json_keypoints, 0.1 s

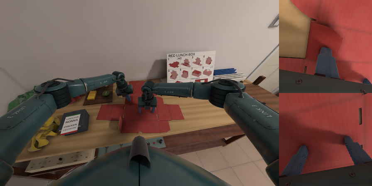R 478 -47 815, 0 0 -100, 1 -100 0, 76. L 578 77 825, 2 -24 -97, 1 -97 24, 0. Base. Head 0 44. Camera 109 0 1340, 72 0 -69, 0 -100 0
{"right": {"points": [478.3, -47.3, 934.8, 477.8, 0.8, 814.8, 478.5, -95.3, 814.8]}, "left": {"points": [575.9, 105.2, 941.4, 577.8, 67.2, 827.2, 577.7, 86.6, 822.4]}, "base": [0.0, 0.0, 0.000], "head": [-0.001, 0.766]}

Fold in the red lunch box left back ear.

{"right": {"points": [478.4, -48.2, 920.9, 477.2, 0.6, 801.3, 477.9, -95.4, 800.6]}, "left": {"points": [577.4, 105.8, 941.2, 578.8, 68.7, 826.7, 578.7, 88.1, 822.1]}, "base": [-0.1, 0.0, 0.000]}
